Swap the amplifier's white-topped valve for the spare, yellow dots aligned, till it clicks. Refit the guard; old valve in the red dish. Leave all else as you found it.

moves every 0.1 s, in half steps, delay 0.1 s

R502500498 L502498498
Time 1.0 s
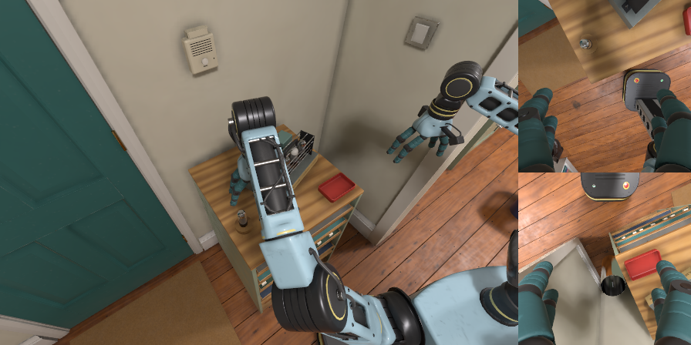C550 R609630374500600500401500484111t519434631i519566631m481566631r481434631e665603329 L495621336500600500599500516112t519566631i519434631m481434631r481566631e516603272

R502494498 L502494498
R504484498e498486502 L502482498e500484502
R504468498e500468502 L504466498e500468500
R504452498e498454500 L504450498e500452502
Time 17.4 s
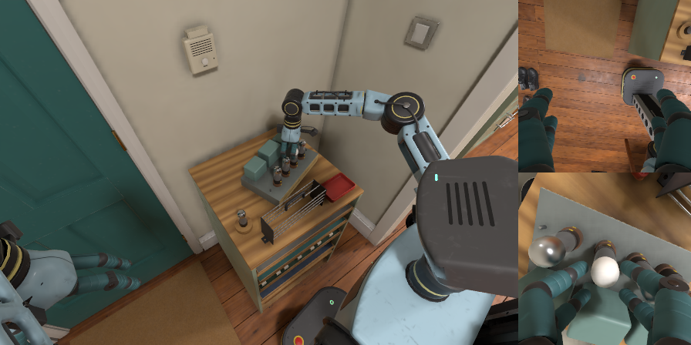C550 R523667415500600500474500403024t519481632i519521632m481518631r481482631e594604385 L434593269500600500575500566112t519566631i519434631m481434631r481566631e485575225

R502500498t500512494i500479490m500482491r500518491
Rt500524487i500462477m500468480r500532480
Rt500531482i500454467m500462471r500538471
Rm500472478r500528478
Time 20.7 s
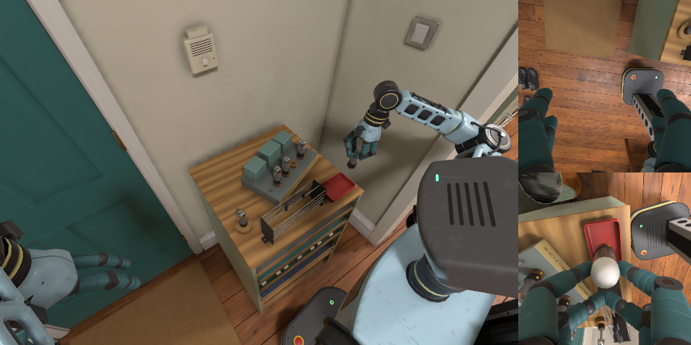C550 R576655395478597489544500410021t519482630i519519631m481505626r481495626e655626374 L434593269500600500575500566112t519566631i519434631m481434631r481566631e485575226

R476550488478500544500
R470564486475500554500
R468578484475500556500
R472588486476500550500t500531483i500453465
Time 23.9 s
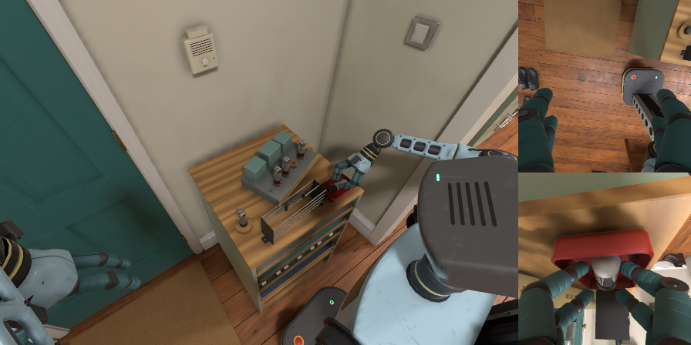C550 R572690394439573470544500410032t519476631i519524631m481523631r481477631e665639363 L434593269500600500575500566112t519566631i519434631m481434631r481566631e485575225

hold
R500494498r500499500
R500478498
R498458498502502500500m500501500r500499500
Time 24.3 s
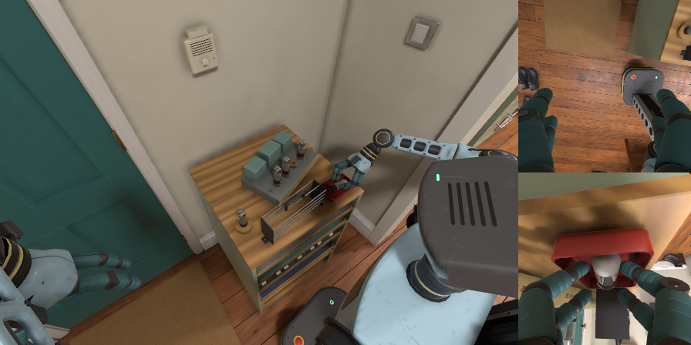C550 R572689394439573470544500410033t519476631i519525631m481524631r481476631e665639362 L434593269500600500575500566112t519566631i519434631m481434631r481566631e485575226

R488430492504510494500
R474408484506520488500
R452398474508536478500
R434400465508550470500
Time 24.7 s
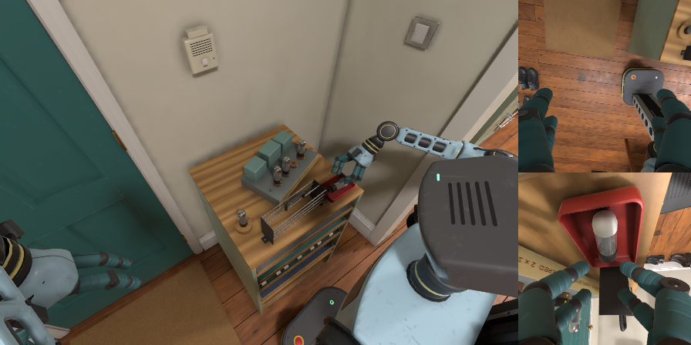C550 R567673391443580482530500404033t519476631i519525631m481524631r481476631e665638363 L434593269500600500575500566112t519566631i519434631m481434631r481566631e485575226

R418408459506562464500
R410416455504570464500
R402430453500578464500e381386593
R398442451496582466500e351372581
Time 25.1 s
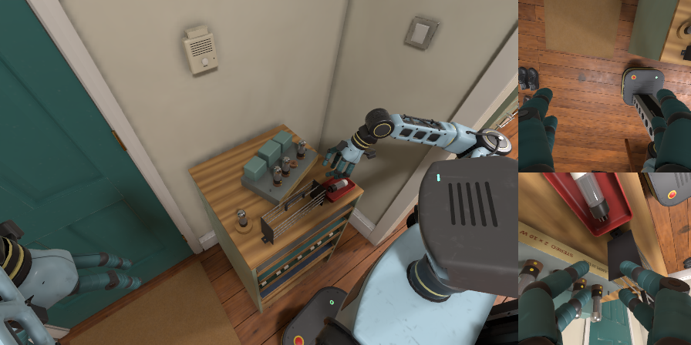C550 R553660385459591503493500400033t519476631i519525631m481524631r481476631e650624378 L434593269500600500575500566112t519566631i519434631m481434631r481566631e485575226

R398456453492586468500e331372558
R398468451488588472500e324386530
R398478451486590476500e328404506
R400488451484590482500e338428490
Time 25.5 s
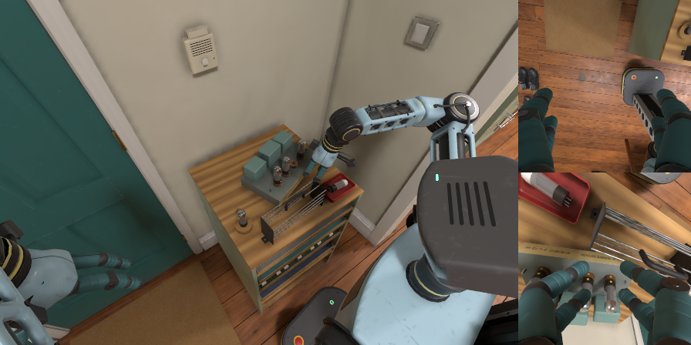C550 R532653376485598513436501423033t519476631i519525631m481524631r481476631e619602385 L434593269500600500575500566112t519566631i519434631m481434631r481566631e485575225

R404494453484590488500e354452479
R408500455484590492500e368470471
R412502459484592494500e382482467
R414504461486592498500e394490463
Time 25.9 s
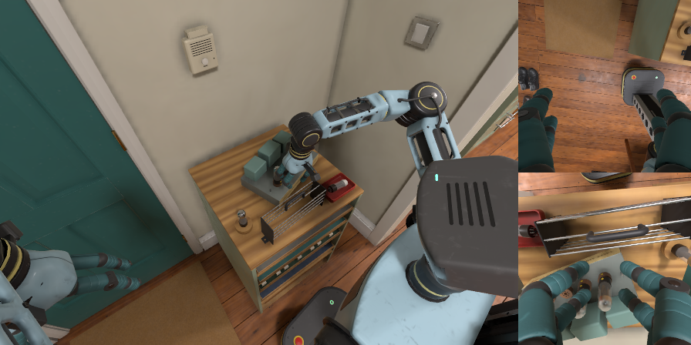C550 R518653369498600509407501462033t519476631i519525631m481524631r481476631e594594380 L434593269500600500575500566112t519566631i519434631m481434631r481566631e485574225

R418506463488590500500e406496461
R422508465490590504500e416502461
R426510467492590504500e424506461
R430512469494590504500e430510461
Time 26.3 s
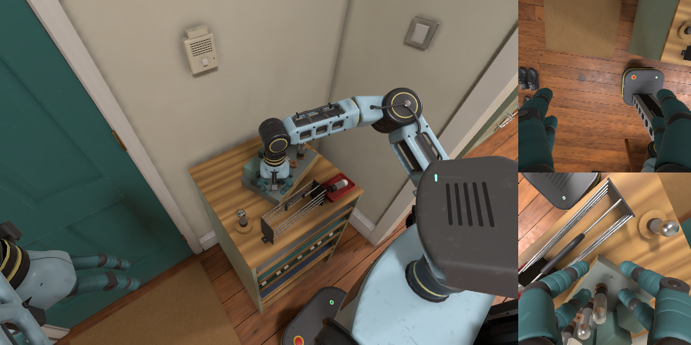C550 R503654362502600503402501518033t519476631i519525631m481524631r481476631e578594372 L434593269500600500575500566112t519566631i519434631m481434631r481566631e485575225

R434516471496590506500e436510459
R436518473496590506500e442512459
R442520475498590506500e446512459
R446520477498590504500
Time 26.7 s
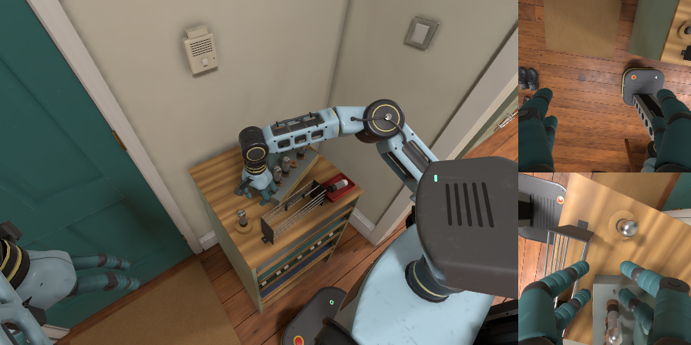C550 R489658356502600500431501572033t519476631i519525631m481524631r481476631e566596364 L434593269500600500575500566112t519566631i519434631m481434631r481566631e485575225

R450522478500590504500
R456522480500590504500
R462520484500588504500
R470520488500584504500
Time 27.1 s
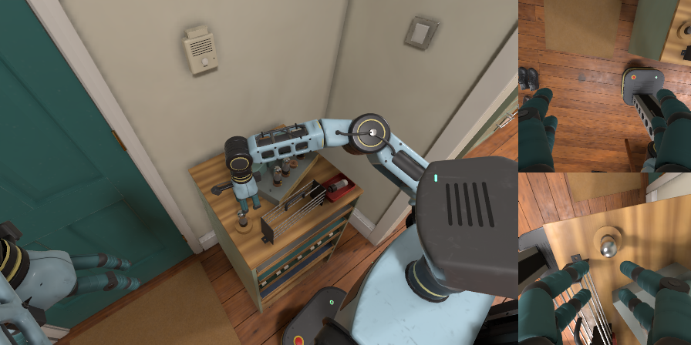C550 R481662352501600500479500598033t519476631i519525631m481524631r481476631e558600358 L434593269500600500575500566112t519566631i519434631m481434631r481566631e485574225

R480516492500572502500
R490512494500556502500
R496506498500534502500
hold
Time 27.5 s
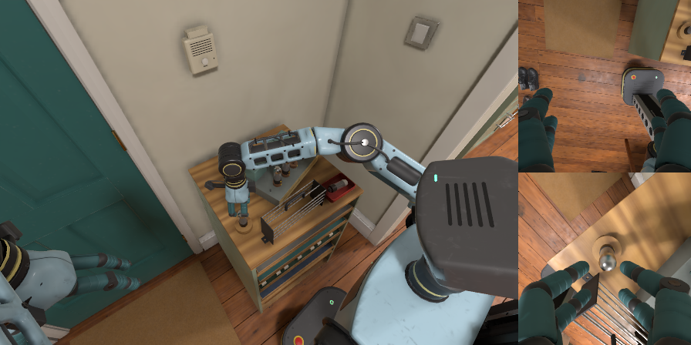C550 R479664351500600500510500600033t519476631i519525631m481524631r481476631e555602355 L434593269500600500575500566112t519566631i519434631m481434631r481566631e485574225

hold
hold
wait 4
R506500500
hold
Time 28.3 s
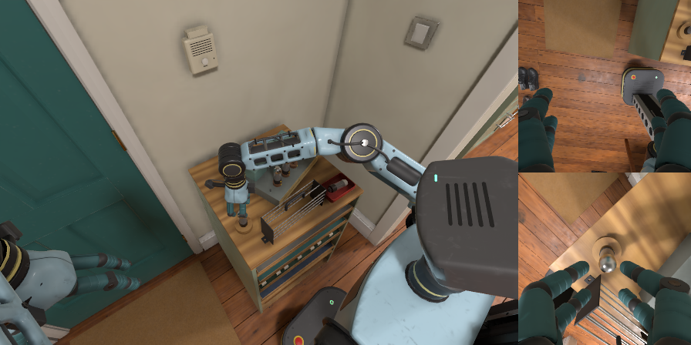C550 R479664351500600500511500599033t519476631i519525631m481524631r481476631e555602355 L434593269500600500575500566112t519566631i519434631m481434631r481566631e485574225

R504498500
hold
hold
R504500502500510500500t500497500i500502500m500503500r500497500e498510506
R506500504500520500500e498514510
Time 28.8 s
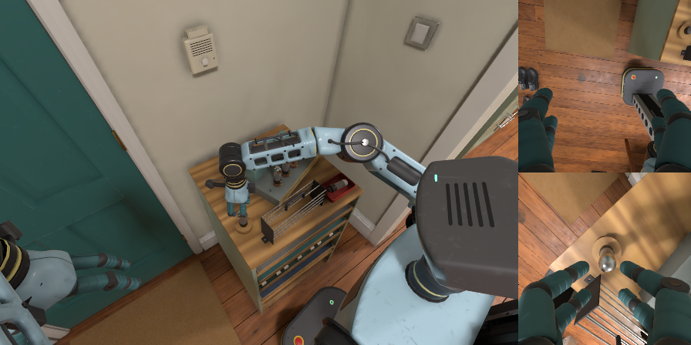C550 R479664351500600500512500599033t519476631i519525631m481525631r481476631e555602356 L434593269500600500575500566112t519566631i519434631m481434631r481566631e485574225

R506500504500526500500
R506500504500524500500
R504498502500516500500
hold
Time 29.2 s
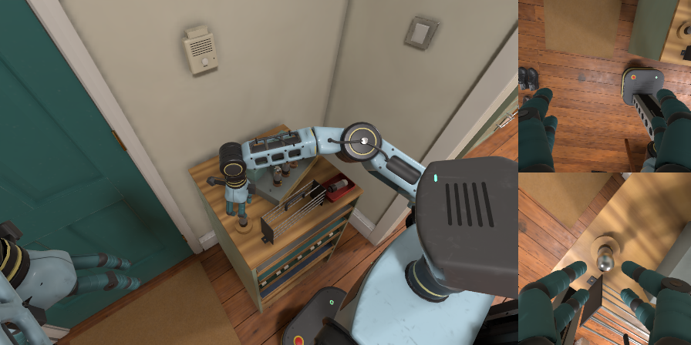C550 R479664352500600500526500597037t519473631i519527631m481527631r481473631e556603357 L434593269500600500575500566112t519566631i519434631m481434631r481566631e485575225

hold
R504500500
hold
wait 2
R504498500500484500500
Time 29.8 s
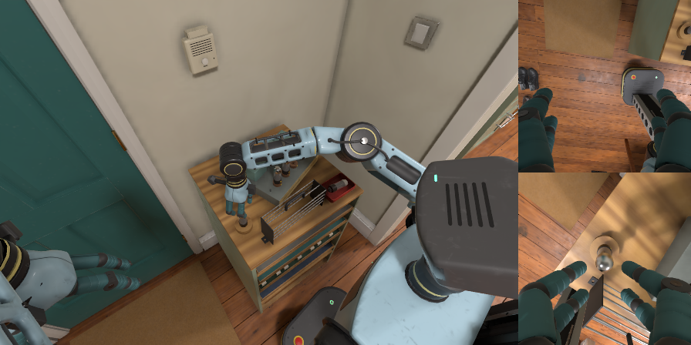C550 R479664352500600500527500596037t519473631i519527631m481527631r481473631e556603357 L434593269500600500575500566112t519566631i519434631m481434631r481566631e485575225

R504498502500466500500
R502498502500448500500
R502500504500434500500
R502500502500426500500
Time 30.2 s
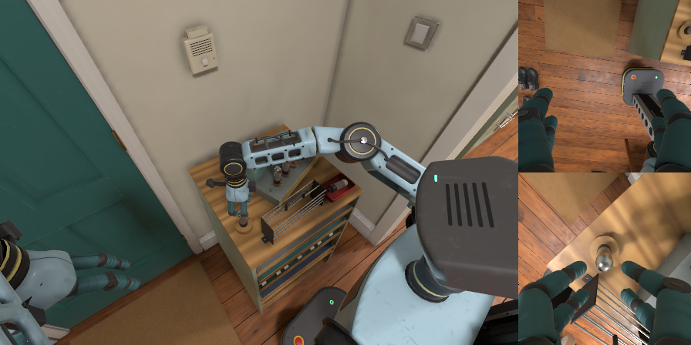C550 R479664353500600500494500600038t519473631i519527631m481527631r481473631e556605358 L434593269500600500575500566112t519566631i519434631m481434631r481566631e485575225

R504500502500424500500e498508504
R502498502500430502500
R502498502500440502500
R504500502500456500500
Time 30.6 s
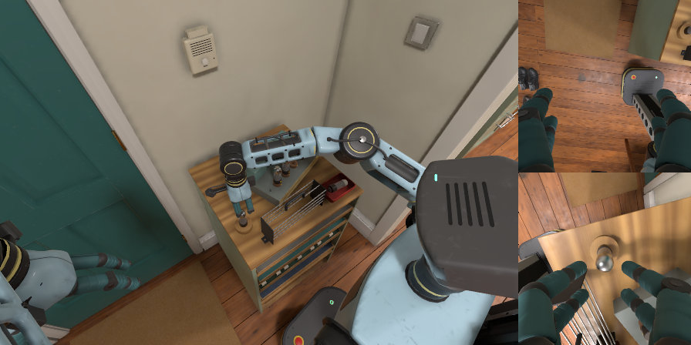C550 R479664353500600500454500589038t519473631i519527631m481527631r481473631e556606359 L434593269500600500575500566112t519566631i519434631m481434631r481566631e485574225

R504500502500470500500
R504498502500478500500
R502498500500482500500
hold
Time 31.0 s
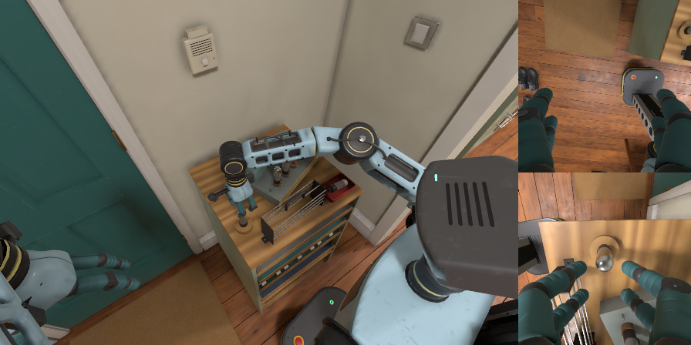C550 R479664353500600500443500582038t519473631i519527631m481527631r481473631e556606359 L434593269500600500575500566112t519566631i519434631m481434631r481566631e485574225

hold
R504498500
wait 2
R504500500500480500500
R502500500500458500500e500502496
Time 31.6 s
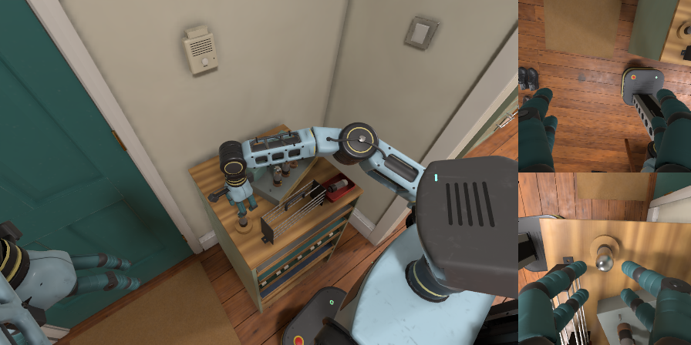C550 R479664353500600500440500580038t519473631i519527631m481527631r481473631e556607359 L434593269500600500575500566112t519566631i519434631m481434631r481566631e485574225

R502500498500436500500
R502498498500420500500
R502498498500412500500
R502498498500408500500
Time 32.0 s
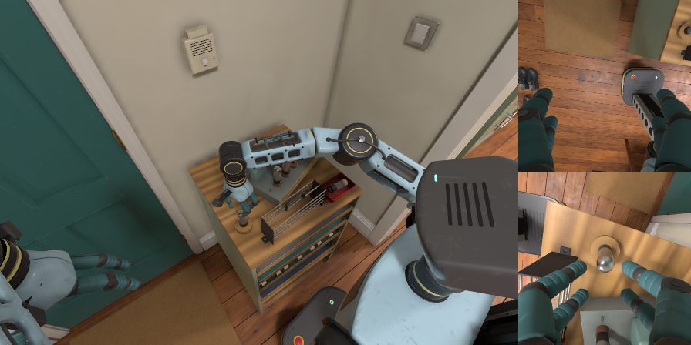C550 R479664353500600500410500544038t519473631i519527631m481527631r481473631e555608360 L434593269500600500575500566112t519566631i519434631m481434631r481566631e485574225

R502500498500408500500e494508498
R502500498500408500500
R502500498500408500500
R502498498500408500500
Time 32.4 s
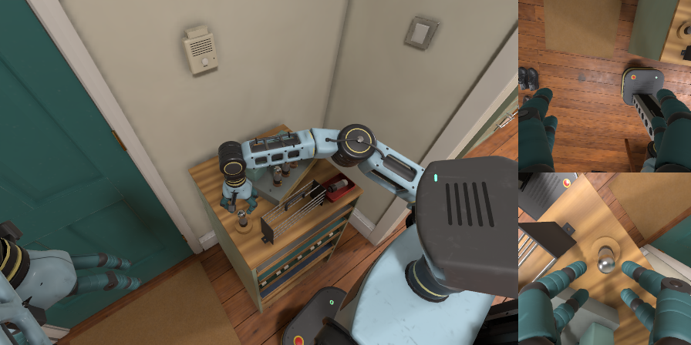C550 R478664353500600500401500488038t519473631i519527631m481527631r481473631e555609360 L434593269500600500575500566112t519566631i519434631m481434631r481566631e485574225

R502500498500406500500
R502498498500406500500e496508498
R502500498500408500500
R502498498500408500500
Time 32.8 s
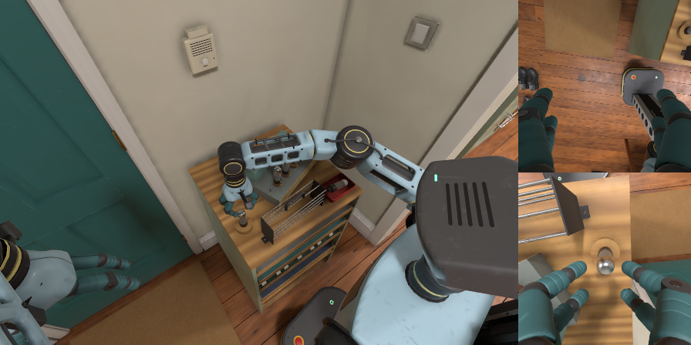C550 R478664353500600500420500441038t519473631i519527631m481527631r481473631e555611360 L434593269500600500575500566112t519566631i519434631m481434631r481566631e485574225

R502500498500408500500e498508498
R502498498500408500500
R500498498500408502500
R500498498500408502500
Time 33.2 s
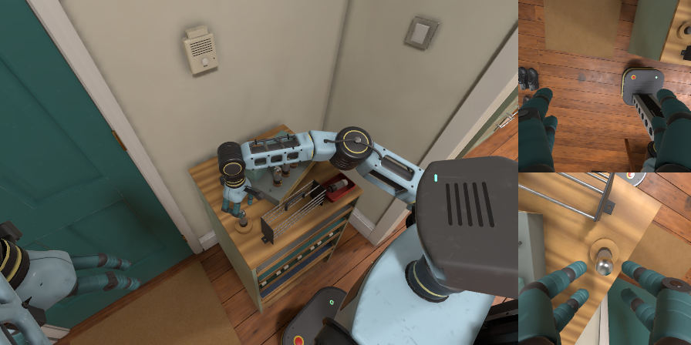C550 R478664352500600500472500404038t519473631i519527631m481527631r481473631e554612361 L434593269500600500575500566112t519566631i519434631m481434631r481566631e485574225

R502500498500408500500e496506496
R502500498502406500500
R502500498502406500500
R502498498500408500500
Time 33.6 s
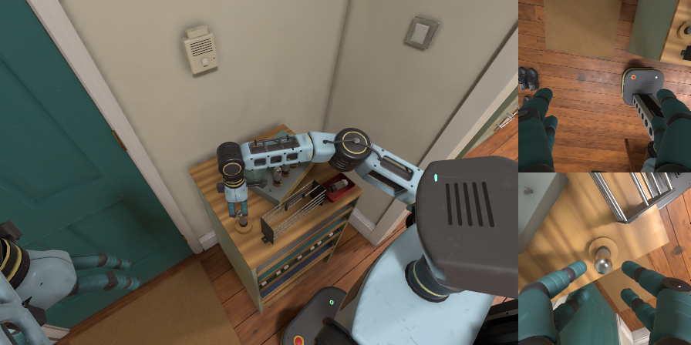C550 R478664352500600500522500402038t519473631i519527631m481527631r481473631e554613360 L434593269500600500575500566112t519566631i519434631m481434631r481566631e485574225

R502498498500414500500e498504496
R502498498500420500500
R502500498500438502500
R502500500500454502500
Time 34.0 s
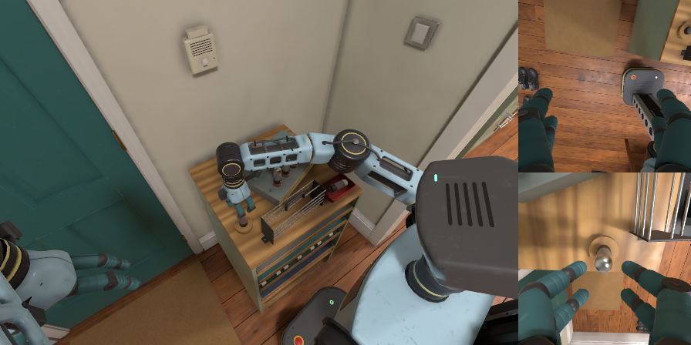C550 R477664352500600500571500430038t519473631i519527631m481527631r481473631e554614360 L434593269500600500575500566112t519566631i519434631m481434631r481566631e485574225

R504500500500470500500
R504498500500478500500
R504498500500486500500
hold
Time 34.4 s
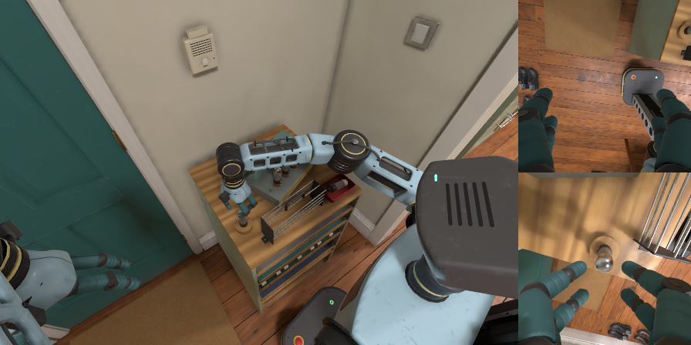C550 R477664352500600500581500442038t519473631i519527631m481527631r481473631e554615361 L434593269500600500575500566112t519566631i519434631m481434631r481566631e485574225

hold
hold
R504498494502482500500
R504500490502464500500
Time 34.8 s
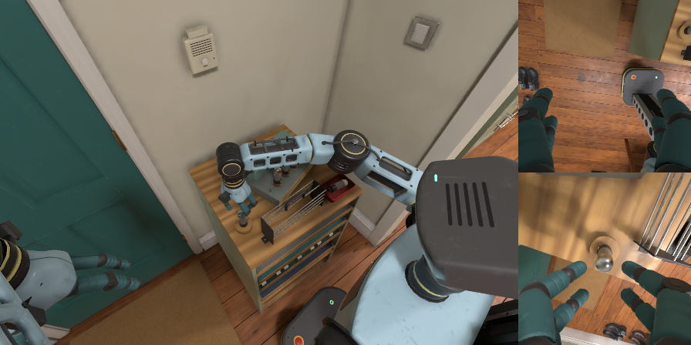C550 R477664352500600500583500444038t519473631i519527631m481527631r481473631e554615361 L434593269500600500575500566112t519566631i519434631m481434631r481566631e485574225

R504506484500442500500e498500496
R504514482500430500500
R504536484500438500500
R504556488500454502500
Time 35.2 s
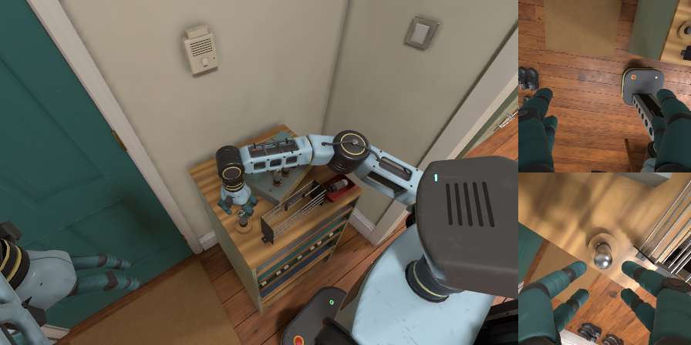C550 R477666349500600500597500476038t519473631i519527631m481527631r481473631e553616361 L434593269500600500575500566112t519566631i519434631m481434631r481566631e485574225

R504558492500474502500
R504546498
R504536500500496500500
R502528500
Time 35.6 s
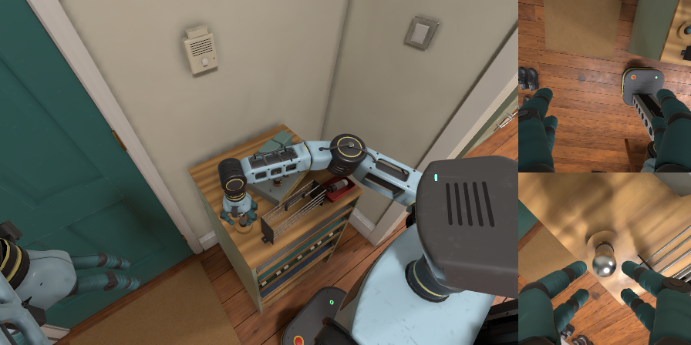C550 R478676348500600500600500492038t519473631i519527631m481527631r481473631e553620362 L434593269500600500575500566112t519566631i519434631m481434631r481566631e485574225

R502518498
hold
hold
hold
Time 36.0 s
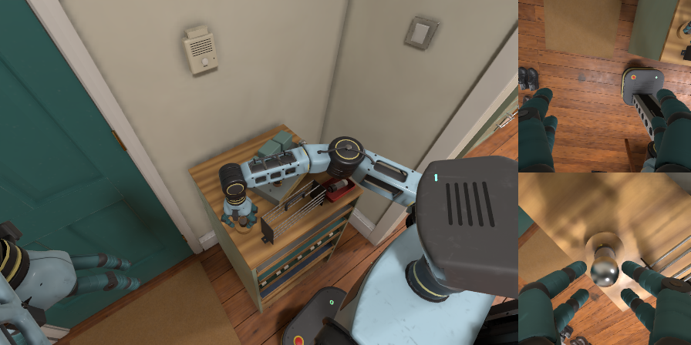C550 R477679348500600500600500492038t519473631i519527631m481527631r481473631e553622362 L434593269500600500575500566112t519566631i519434631m481434631r481566631e485574225

Rt500506500i500495500m500495500r500505500
Rt500512500i500489500m500489500r500511500
Rt500512500i500489500m500489500r500511500
Rt500502500i500495500m500495500r500505500
Rt500510495i500481492m500485493r500515493
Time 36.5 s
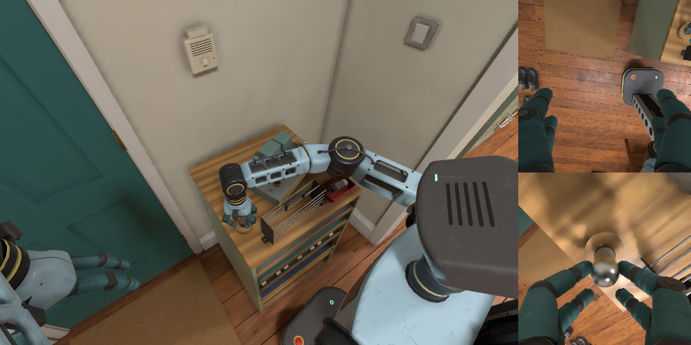C550 R477679348500600500600500492024t519480632i519521632m481518631r481483631e553621362 L434593269500600500575500566112t519566631i519434631m481434631r481566631e485574225

Rt500523488i500464480m500469482r500531482
Rt500531481i500455467m500461471r500539471
Rt500530483i500456469m500473479r500527479
R504496500t499532483i500454467m500471479r500529479
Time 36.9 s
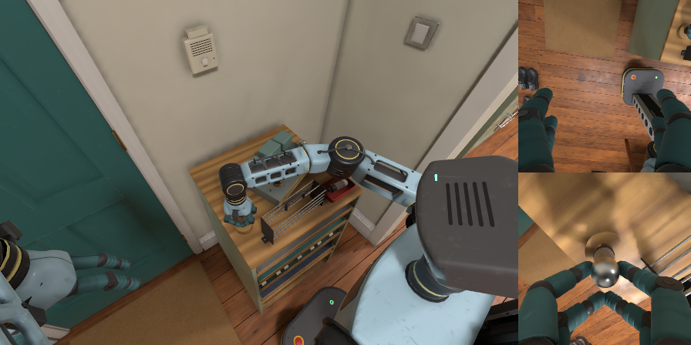C550 R477679348500600500600500492021t519482629i519519631m481505625r481495625e553622362 L434593269500600500575500566112t519566631i519434631m481434631r481566631e485574225

R504488500
R504476500500502500500
R506464502500504500500
R508454508500508500500e504474498
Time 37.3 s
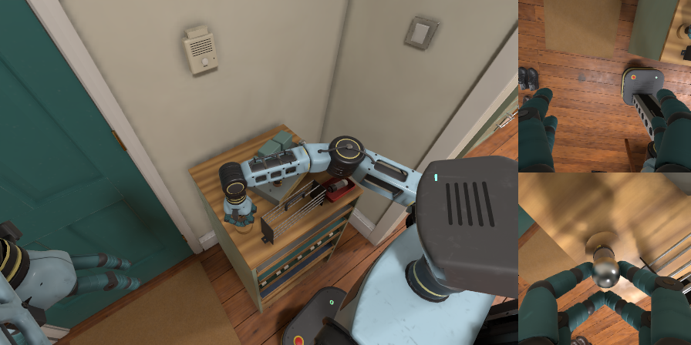C550 R478675348500600500600500491021t518482629i519519631m481505626r481495626e553620362 L434593269500600500575500566112t519566631i519434631m481434631r481566631e485574225

R518438522500522500500
R528422538500538500500
R541418554500554500500
R549420566500566500500
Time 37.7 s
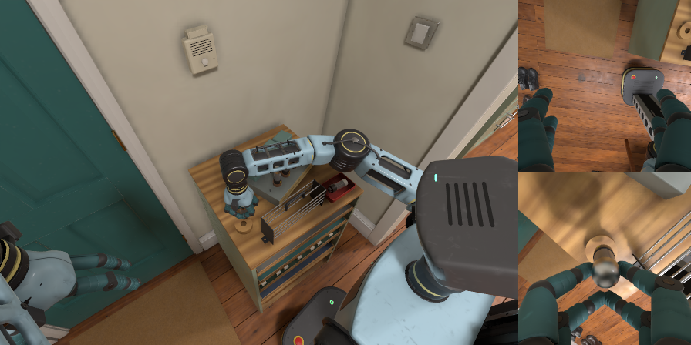C550 R481665352500600500597500476021t518482629i519519631m481505626r481495626e558613366 L434593269500600500575500566112t519566631i519434631m481434631r481566631e485574225

R553424572500572500500e544460532
R555426573498574500500e546460530
R555426573498576500500
R555428573500576500500
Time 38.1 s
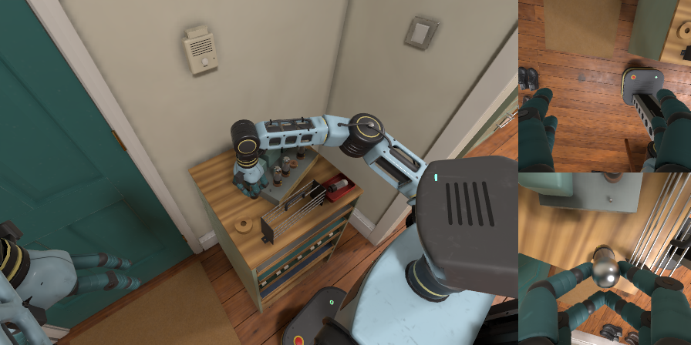C550 R490650367499600500574501432021t518482629i519519631m481505626r481495626e567606372 L434593269500600500575500566112t519566631i519434631m481434631r481566631e485574225

R557430573500576498500t501531483i499454466m500471477r500529477
R557436575500578498500
R559454579500582500500e542478518
R561474585500586500500e546486522
